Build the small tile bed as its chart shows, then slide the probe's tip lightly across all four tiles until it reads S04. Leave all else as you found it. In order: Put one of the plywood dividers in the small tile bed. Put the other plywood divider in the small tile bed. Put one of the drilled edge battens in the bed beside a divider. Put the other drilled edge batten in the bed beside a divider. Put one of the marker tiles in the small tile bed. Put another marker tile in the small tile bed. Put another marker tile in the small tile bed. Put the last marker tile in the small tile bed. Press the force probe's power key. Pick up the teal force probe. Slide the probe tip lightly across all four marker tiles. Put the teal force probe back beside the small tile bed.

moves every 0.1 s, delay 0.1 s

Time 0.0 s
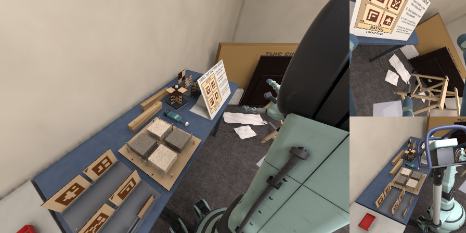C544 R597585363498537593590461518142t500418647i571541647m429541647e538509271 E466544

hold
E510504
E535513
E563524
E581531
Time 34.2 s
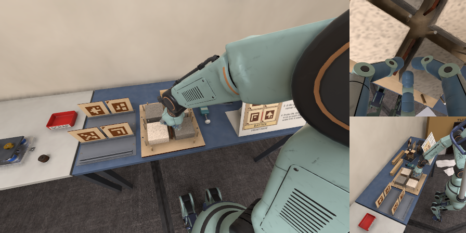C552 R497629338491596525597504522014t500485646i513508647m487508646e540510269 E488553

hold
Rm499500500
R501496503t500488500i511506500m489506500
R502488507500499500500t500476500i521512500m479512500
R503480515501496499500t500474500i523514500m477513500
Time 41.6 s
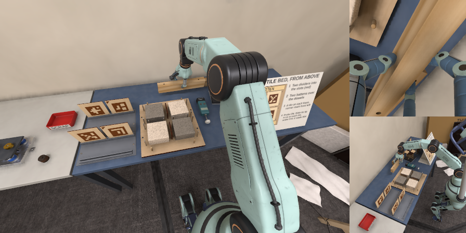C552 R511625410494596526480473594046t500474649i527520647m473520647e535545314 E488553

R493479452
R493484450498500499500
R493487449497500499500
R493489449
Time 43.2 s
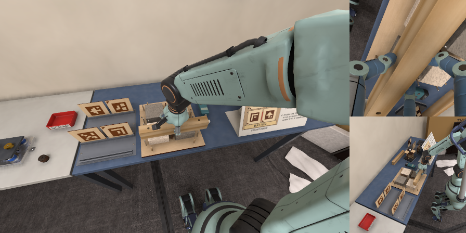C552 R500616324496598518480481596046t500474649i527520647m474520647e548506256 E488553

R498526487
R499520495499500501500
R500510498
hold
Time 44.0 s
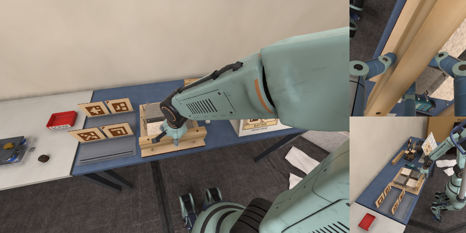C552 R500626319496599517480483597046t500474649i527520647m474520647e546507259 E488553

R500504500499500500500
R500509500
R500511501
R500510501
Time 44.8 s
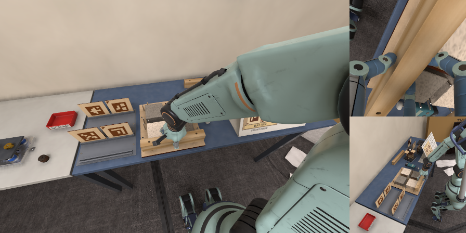C552 R500633319496599516480484597046t500474649i527520647m474520647e543508263 E488553

R500509499
R500509500
R500510500
R500512500
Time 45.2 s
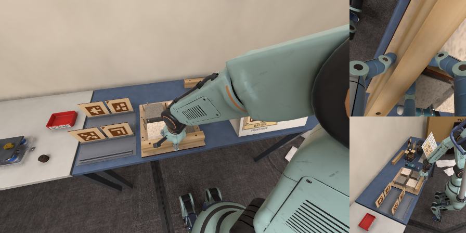C552 R500637319496599516480484597046t500474649i527520647m474520647e541509266 E488553

R500513500
R500512500
R500507500
hold
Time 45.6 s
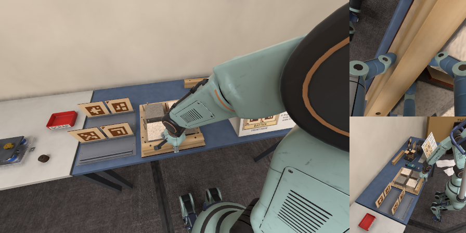C552 R500642319496599516480484597046t500473649i527520647m474520647e538511270 E488553

hold
hold
R500501501499500500500t500490497i504497499m496498499
Rt500488496m495498499
R500499502t500489496i505498499m493498499
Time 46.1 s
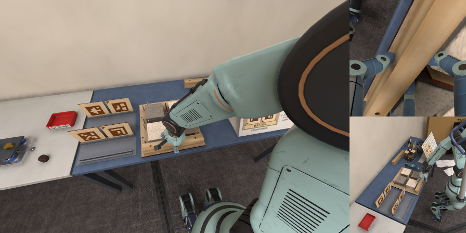C552 R500643319496599516480484597048t500469647i528518647m473519647e538511270 E488553

R500497500t500494499
R500491500t500500501i503498500m495498500
R500484500t500503502
R500478499t500503501m499498500
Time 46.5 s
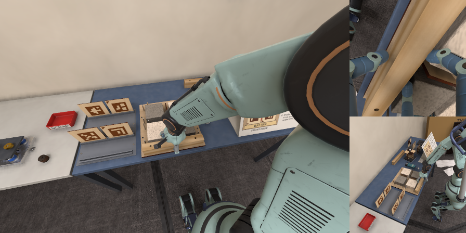C552 R500640320496599515480484597059t500462646i532518646m467518646e538511269 E488553

R500474499i500499500m501499500
R500475500i498501500m503501500
R500479500
R499488500
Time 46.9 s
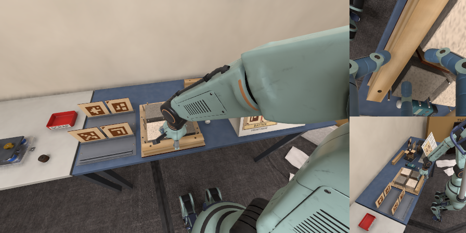C552 R500630319496599515480484597057t500464646i532517646m467517646e543508263 E488553

hold
Rm501500500
hold
B501500500
B509498500
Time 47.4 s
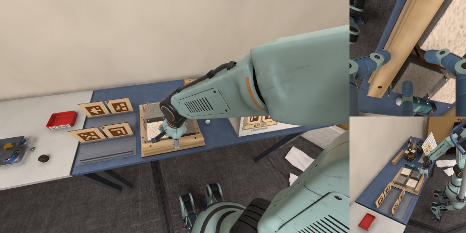C552 R499628319496599515480484597056t500464646i531517646m469518646e545507261 E488553

B523494500
B537489500
R501501505 B547486500
B551486501
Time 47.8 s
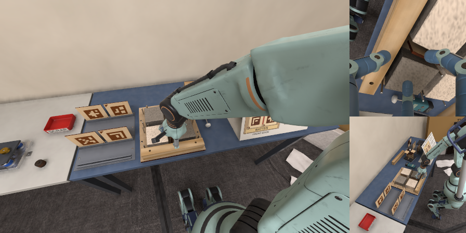C552 R499628320496599516480484597055t500464646i531517646m469518646e545507262 E488553

B548487501
B537490500
B522494500
hold
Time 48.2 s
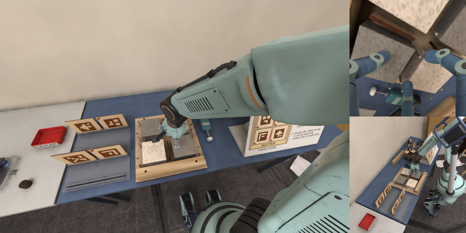C553 R500628319496599515481485597055t500464646i531517646m469518646e545507260 E488553

hold
hold
hold
hold
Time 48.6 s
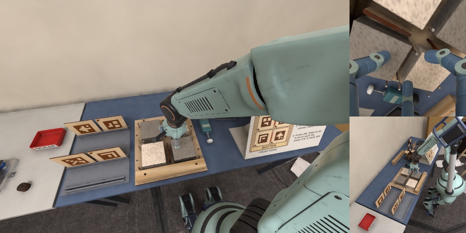C552 R500627320496599515481484597055t500464646i531517646m469518646e545507262 E488553

hold
hold
R503492505t500492500i507505500m493504500
R508484512501500500500
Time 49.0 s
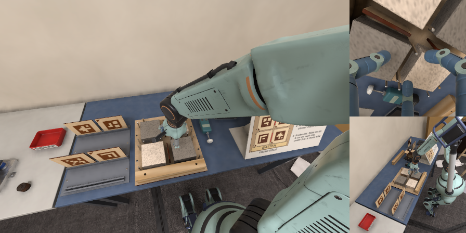C552 R500628320496599515480484597055t500464646i531517646m469518646e545507261 E488553

R515479523503500501500i506504500
R521478533504501501500m497502500
R525483541506501502500
R527489545507501502500
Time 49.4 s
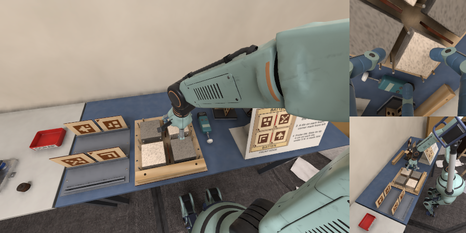C552 R505620329495598518481481596071t500457646i538522646m463521646e547507259 E488553

R528494546507501501500
R528497547507501500500
R528499548506501500500
R527500548505501500500
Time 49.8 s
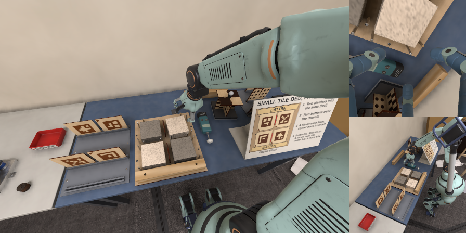C552 R517616349492596527483472594071t500456646i538522646m462522646e546508263 E488553

R526500548504501499500
R526500548
R526501548501501498500
R527502549500502498500
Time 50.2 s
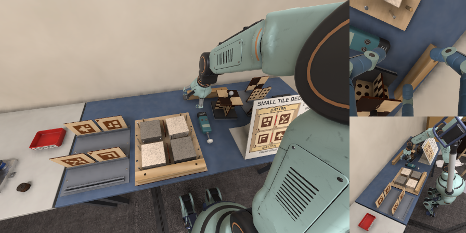C552 R528616370493595531484468593071t500456646i538522646m462522646e546512276 E488553

R526502549499502499500
R525502549497501499500
R525503549495501498500
R525506549493501498500
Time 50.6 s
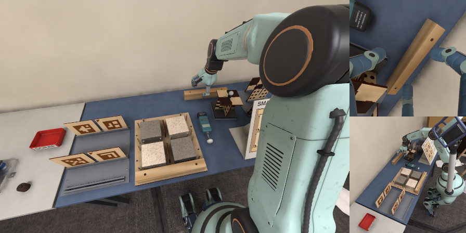C552 R539617391495596528485471595071t500456646i538522646m462522646e547522293 E488553

R524511547493500499500
R522516543493500499500
R517524534494501499500
R512530524496501499500
